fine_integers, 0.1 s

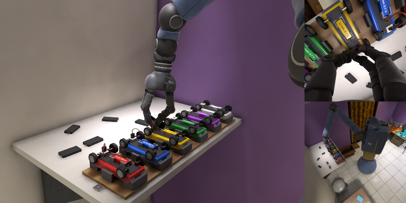R 309 -751 881, 10 12 -99, 95 27 12, 0, tips 0 -6 173, 15 16 179, -15 1 174. Base. Camera 356 109 1231, -4 -95 -31, -100 3 3
30867,-75138,88116,18793,24970,2353,0,0,-616,17297,1517,1603,17922,-1517,128,17399,0,0,0

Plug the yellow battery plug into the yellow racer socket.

30737,-75043,87207,18803,25009,2005,0,0,1986,15795,1517,-1597,16422,-1517,-1515,16459,0,0,-4
